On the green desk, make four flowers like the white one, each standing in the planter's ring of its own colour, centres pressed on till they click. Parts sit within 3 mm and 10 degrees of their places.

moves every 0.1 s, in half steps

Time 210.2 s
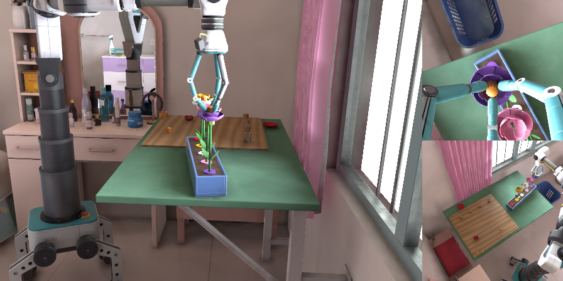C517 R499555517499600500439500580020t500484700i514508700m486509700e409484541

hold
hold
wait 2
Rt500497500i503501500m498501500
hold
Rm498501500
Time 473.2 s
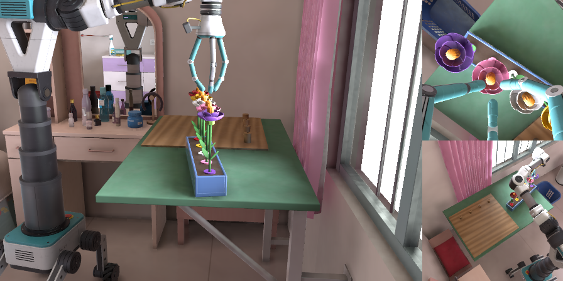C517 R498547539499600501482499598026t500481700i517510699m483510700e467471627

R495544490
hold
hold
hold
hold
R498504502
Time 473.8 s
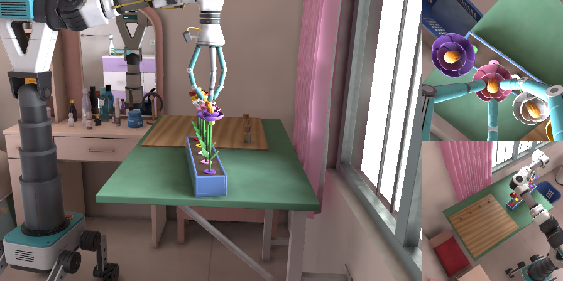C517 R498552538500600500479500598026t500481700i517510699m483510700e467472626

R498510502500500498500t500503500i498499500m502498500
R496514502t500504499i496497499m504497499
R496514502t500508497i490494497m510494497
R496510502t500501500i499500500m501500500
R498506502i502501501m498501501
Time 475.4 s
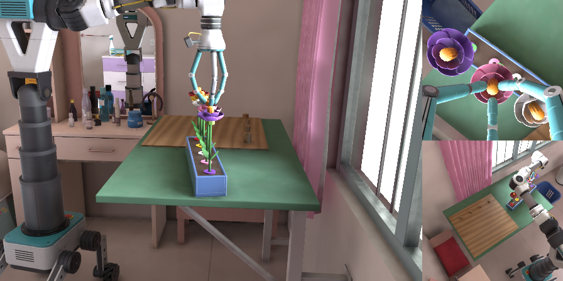C517 R499555539500600500479500598020t500484700i514508699m486508700e467472626

hold
hold
R500496502
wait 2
R494498500
R492498501i499500500
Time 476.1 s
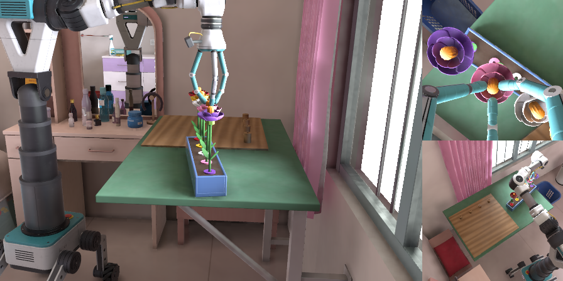C517 R499555539500600500479500598020t500484700i515508699m486508700e467472626

R488498501
R488498501
R486496501
R488496499
R490496501
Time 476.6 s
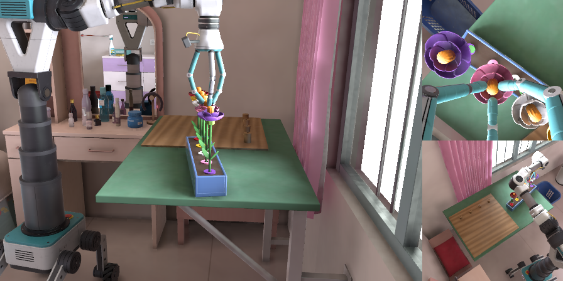C517 R497555539500600500479500598020t500484700i514508699m486508700e467472627

R492498501
R492498501
hold
hold
hold
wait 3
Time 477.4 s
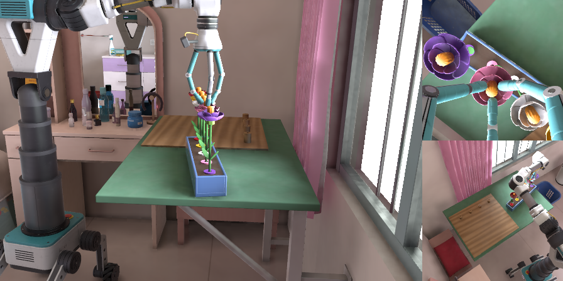C517 R496555539500600500479500598020t500484700i514508699m486508700e467472627

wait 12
Rt500498500i502501500m498501500
hold
hold
hold
hold
hold
hold
hold
hold
hold
hold
hold
R496494502
R496490502
R496486502
R498482500
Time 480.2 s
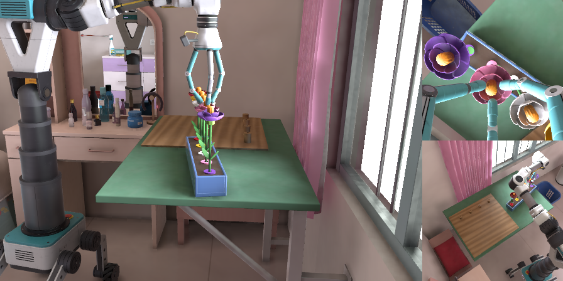C517 R496554539500600500479500598024t500482700i516509699m484509700e467471627

R498482500
R498482500
hold
hold
hold
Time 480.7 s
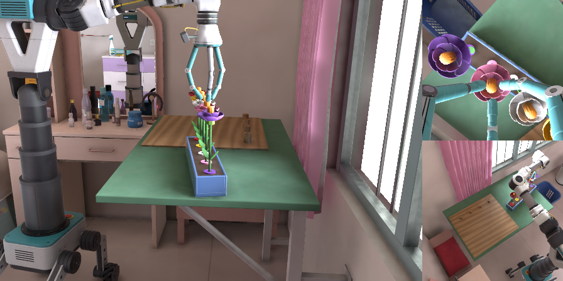C517 R496552539500600500479500598024t500482700i516509699m484509700e467471627

hold
R496476502
R496452504500502500500
R497414516500514500500
R502384532500530500500
R508366552500552500500
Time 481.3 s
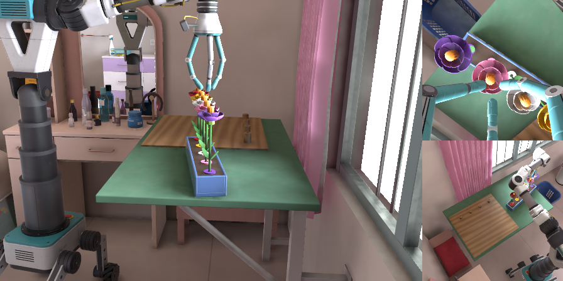C517 R497542540501600500485500599024t500482700i516509699m484509700e467469629

R513364567500568500500t500499500i501500500
R517384573500574500500
R517410571502572500500
R514450557502558502500
R509480543502540502500
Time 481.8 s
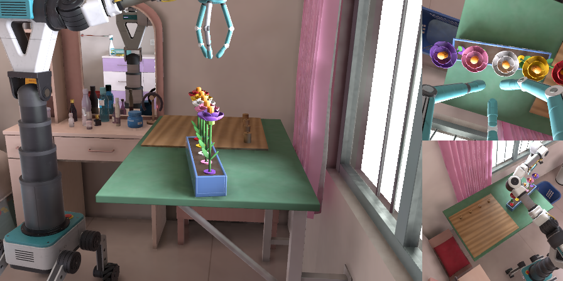C517 R500522553501600500529500596025t500481700i517509700m484509700e465464638

R504498526502524502500
hold
R498500504
hold
hold
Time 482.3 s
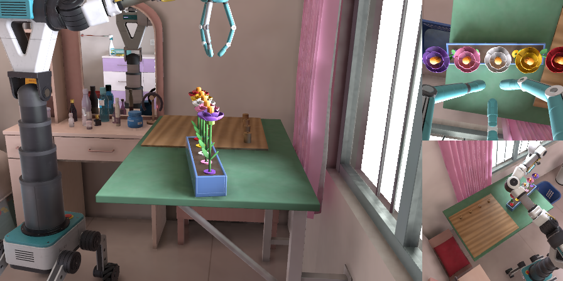C517 R501522556500600500539500592025t500481700i517509700m484509700e465464640

hold
hold
hold
hold
hold
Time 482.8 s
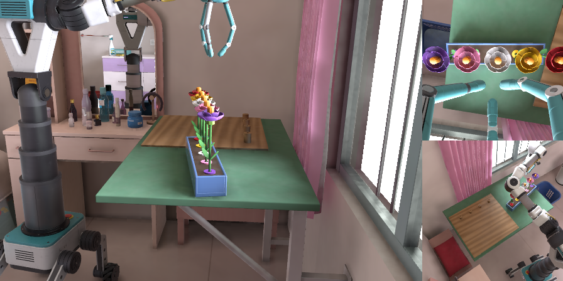C517 R501522556500600501539500592025t500481700i517509700m484509700e465464640

hold
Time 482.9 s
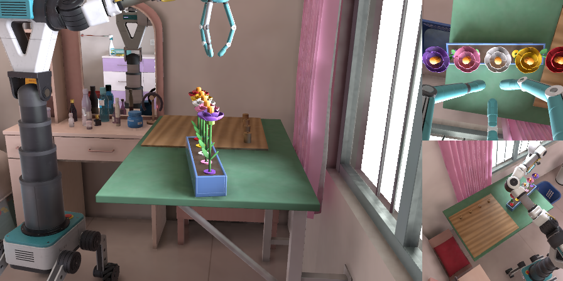C517 R501522556500600501539500592025t500481700i517509700m484509700e465464640

hold
hold
hold
hold
hold
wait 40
done
